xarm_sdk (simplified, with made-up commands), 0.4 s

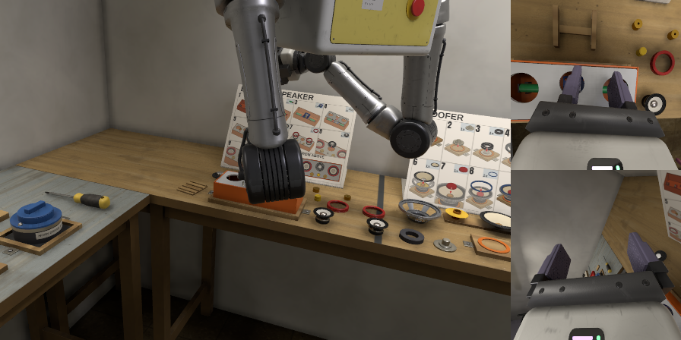R 410 -71 362, 83 52 -21, 12 -54 -83, 94. L 226 -15 87, 38 -54 -75, -82 -57 0, 44. Base. Camera -627 608 519, 78 -51 -37, -52 -85 7
right.set_servo_cartesian([409.8, -70.7, 362.1, -104.2, -30.7, -50.8])
right.set_gripper_position(850)
left.set_servo_cartesian([225.9, -14.6, 87.0, -179.7, -41.3, -55.3])
left.set_gripper_position(397)
base.move(0.0, 0.0, 0.0)

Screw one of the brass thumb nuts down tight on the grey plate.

right.set_servo_cartesian([410.0, -71.0, 362.0, -104.2, -30.7, -50.8])
left.set_servo_cartesian([255.9, -52.1, 91.9, -179.8, -25.0, -72.5])
